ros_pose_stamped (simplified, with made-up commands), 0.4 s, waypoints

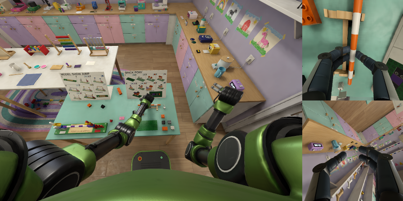R 515 -474 1155, 83 -12 -54, 37 85 38, 29, tips 0 -24 146, 12 22 147, -12 22 146. L 613 -4 786, 0 0 -100, 100 -2 0, 9, tips 0 13 145, 12 -12 146, -12 -12 147. Base. Head -2 58. Camera 103 -5 1694, 53 -2 -85, -4 -100 0
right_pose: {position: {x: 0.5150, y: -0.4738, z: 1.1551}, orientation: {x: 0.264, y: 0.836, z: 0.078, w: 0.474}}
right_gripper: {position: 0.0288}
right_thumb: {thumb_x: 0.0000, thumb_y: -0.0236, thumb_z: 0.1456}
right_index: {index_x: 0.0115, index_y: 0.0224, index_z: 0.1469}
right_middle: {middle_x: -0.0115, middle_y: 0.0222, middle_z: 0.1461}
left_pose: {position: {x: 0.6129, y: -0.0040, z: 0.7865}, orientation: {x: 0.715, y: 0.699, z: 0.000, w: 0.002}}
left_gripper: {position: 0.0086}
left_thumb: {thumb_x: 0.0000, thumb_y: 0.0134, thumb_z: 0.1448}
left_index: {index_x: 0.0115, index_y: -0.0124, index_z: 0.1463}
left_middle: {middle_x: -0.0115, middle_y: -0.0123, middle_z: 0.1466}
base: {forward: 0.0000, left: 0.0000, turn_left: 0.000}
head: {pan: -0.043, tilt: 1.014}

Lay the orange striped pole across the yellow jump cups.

right_pose: {position: {x: 0.5149, y: -0.4739, z: 1.1551}, orientation: {x: 0.264, y: 0.836, z: 0.078, w: 0.474}}
right_gripper: {position: 0.0284}
right_thumb: {thumb_x: 0.0000, thumb_y: -0.0243, thumb_z: 0.1448}
right_index: {index_x: 0.0115, index_y: 0.0223, index_z: 0.1469}
right_middle: {middle_x: -0.0115, middle_y: 0.0225, middle_z: 0.1461}
left_pose: {position: {x: 0.6126, y: -0.0043, z: 0.8130}, orientation: {x: 0.715, y: 0.699, z: 0.000, w: 0.002}}
left_gripper: {position: 0.0000}
left_thumb: {thumb_x: 0.0000, thumb_y: 0.0018, thumb_z: 0.1399}
left_index: {index_x: 0.0115, index_y: -0.0030, index_z: 0.1421}
left_middle: {middle_x: -0.0115, middle_y: -0.0019, middle_z: 0.1423}
base: {forward: 0.0001, left: 0.0002, turn_left: 0.000}
head: {pan: -0.046, tilt: 1.014}
